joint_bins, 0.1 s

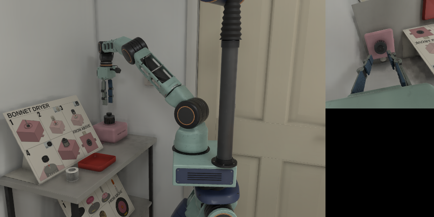R joints 28 46 -39 55 27 86 137, 464 -440 217, 0 0 -100, 26 96 0, 52. Torso joints 345. Base. Camera 87 1095 527, 5 -97 -22, -100 -5 0

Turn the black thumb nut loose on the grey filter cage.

124 126 128 139 127 120 127 95 128 128 128 128
